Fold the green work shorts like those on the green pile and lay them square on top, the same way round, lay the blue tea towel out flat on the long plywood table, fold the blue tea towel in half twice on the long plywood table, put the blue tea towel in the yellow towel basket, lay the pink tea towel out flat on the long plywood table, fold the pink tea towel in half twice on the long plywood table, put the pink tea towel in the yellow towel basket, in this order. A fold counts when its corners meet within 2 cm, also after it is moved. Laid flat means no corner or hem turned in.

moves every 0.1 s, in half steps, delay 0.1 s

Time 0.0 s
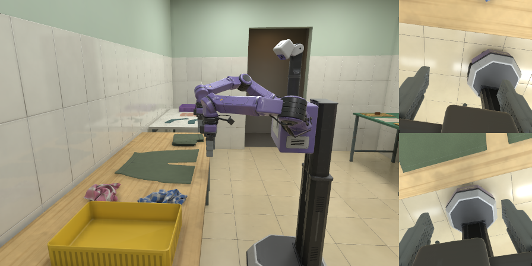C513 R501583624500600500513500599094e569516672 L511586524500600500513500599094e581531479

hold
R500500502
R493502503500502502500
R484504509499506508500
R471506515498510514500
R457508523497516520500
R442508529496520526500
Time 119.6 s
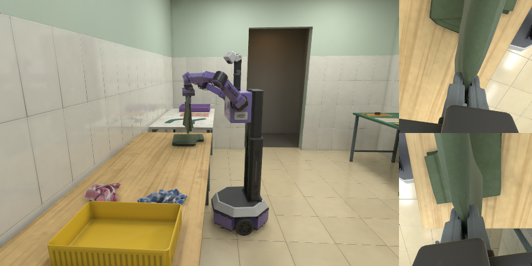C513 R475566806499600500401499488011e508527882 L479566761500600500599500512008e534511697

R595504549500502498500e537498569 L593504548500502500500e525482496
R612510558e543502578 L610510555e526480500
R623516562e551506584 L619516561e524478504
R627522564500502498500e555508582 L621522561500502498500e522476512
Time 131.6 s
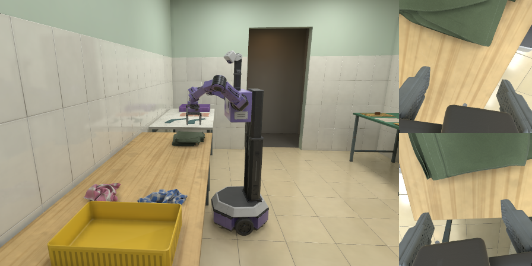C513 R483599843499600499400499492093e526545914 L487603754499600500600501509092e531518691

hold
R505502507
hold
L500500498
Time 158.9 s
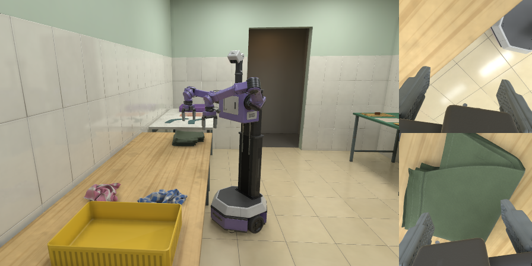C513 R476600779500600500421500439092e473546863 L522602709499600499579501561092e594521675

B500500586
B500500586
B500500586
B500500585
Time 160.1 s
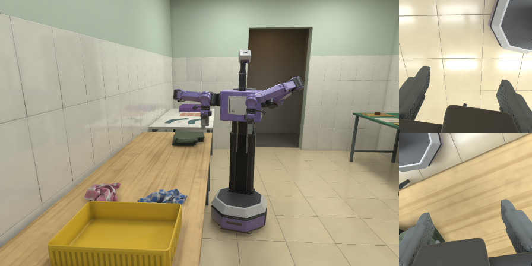C513 R510600713500600500475500403092e456546780 L589602685500600499525501597092e665521701

L498500500 B500500544
B500500537
B500500529
R498500502 B500500522
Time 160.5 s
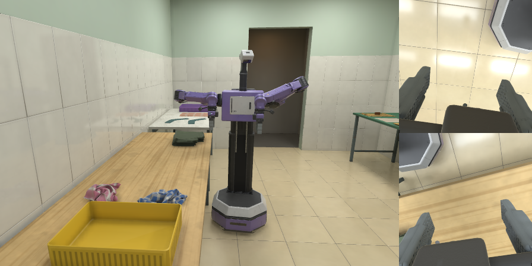C513 R522600703500600500488500401092e460546760 L604602686500600499512501599092e679521714

B500500514
L498500502 B500500507
B502500501
B507500500
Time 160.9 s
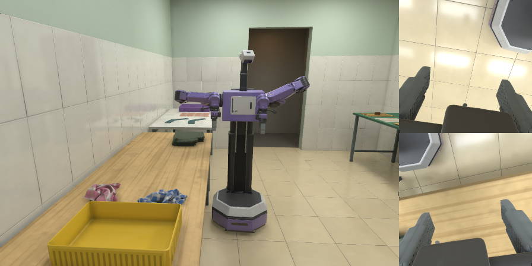C513 R525600701500600500490500400092e461546756 L607602687500600499509501600092e681521716

B513500499
B520500500
B526500500
B531500500
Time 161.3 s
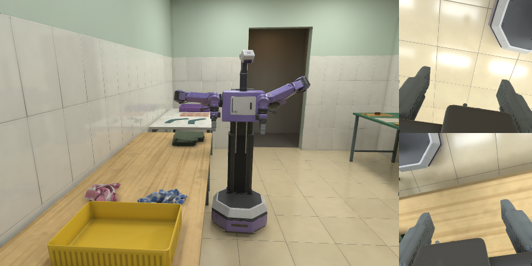C513 R524600695500600500490500400092e460546752 L606602681500600499509501600092e680521711

B536500500
B542500500
B547500500
B551500500
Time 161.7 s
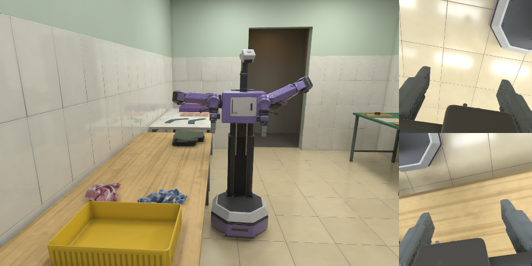C513 R521600677500600500490500400092e458546732 L603602662500600499509501600092e677521691

B556500500
L500500498 B560500500
B564500500
B567500500
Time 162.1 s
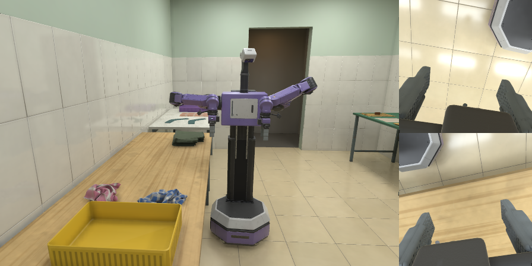C513 R519600655500600500490500400092e456546714 L600602641500600499509501600092e675521673

B569500500
B571500500
B573500500
B575500500
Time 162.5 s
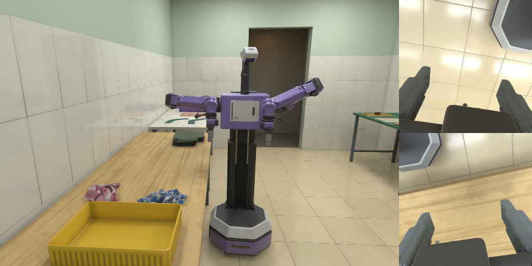C513 R515600626500600500490500400092e452546685 L597602611500600499509501600092e671521644

B576500500
B576500501
B576500501
B575500500
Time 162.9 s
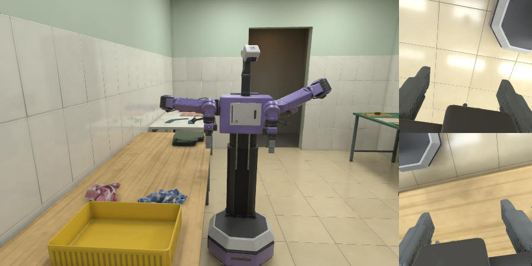C513 R511600594500600500490500400092e448546653 L593602579500600499509501600092e667521613

B574500500
B573500500
B571500500
B568500500
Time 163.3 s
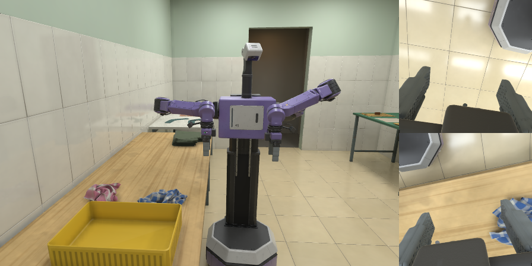C513 R507600563500600500490500400092e444546621 L589602548500600499509501600092e664521581

B564500500
B561500500
B557500500
B553500501
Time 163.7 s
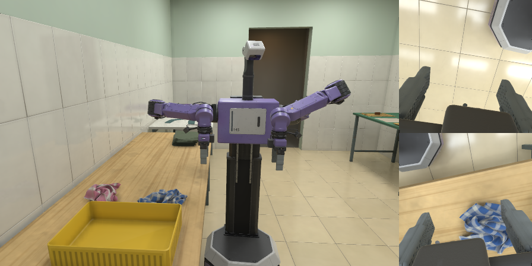C513 R503600536500600500490500400092e440546594 L585602521500600499509501600092e660521554

B549500501
B544500500
B538500500
B533500500
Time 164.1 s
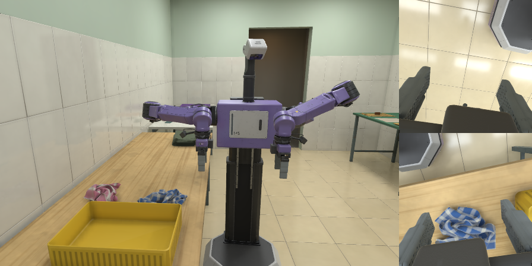C513 R501600515500600500491500400092e438546573 L583603501500600499509501600092e658521533

B527500500
B521500500
B515500500
B510500500
